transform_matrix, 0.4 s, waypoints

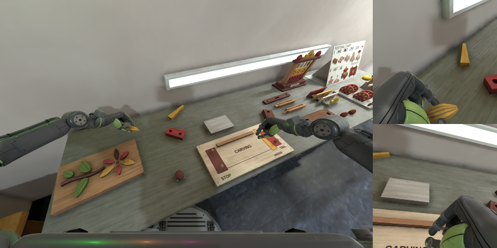R 438 -336 866, -2 38 -93, 100 4 -1, 0, tips 15 38 124, 16 56 126, 6 43 74, -10 40 66, -21 39 60. L 507 287 834, -4 -50 -87, -99 13 -3, 10, tips 15 -29 124, 16 -64 125, 7 -45 62, -10 -43 56, -22 -42 51. Base. Head 0 49. Camera 99 0 1329, 66 0 -75, 0 -100 0
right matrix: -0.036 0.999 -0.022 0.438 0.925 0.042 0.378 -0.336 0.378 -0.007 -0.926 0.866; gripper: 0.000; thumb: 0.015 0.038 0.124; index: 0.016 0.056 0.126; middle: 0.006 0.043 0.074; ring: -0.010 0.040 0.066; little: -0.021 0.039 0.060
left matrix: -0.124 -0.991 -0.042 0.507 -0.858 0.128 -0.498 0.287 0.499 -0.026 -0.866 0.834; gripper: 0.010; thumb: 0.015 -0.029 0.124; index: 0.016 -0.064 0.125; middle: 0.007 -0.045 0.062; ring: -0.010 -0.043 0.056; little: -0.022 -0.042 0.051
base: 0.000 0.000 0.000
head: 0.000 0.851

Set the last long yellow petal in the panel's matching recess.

right matrix: -0.037 0.999 -0.021 0.438 0.925 0.042 0.377 -0.336 0.378 -0.006 -0.926 0.866; thumb: 0.015 0.038 0.125; middle: 0.007 0.043 0.075; ring: -0.010 0.040 0.067
left matrix: -0.377 -0.906 -0.191 0.471 -0.781 0.422 -0.461 0.306 0.498 -0.024 -0.867 0.835; gripper: 0.000; thumb: 0.018 -0.046 0.119; index: 0.018 -0.048 0.120; ring: -0.010 -0.043 0.055; little: -0.021 -0.041 0.051
head: 0.000 0.849
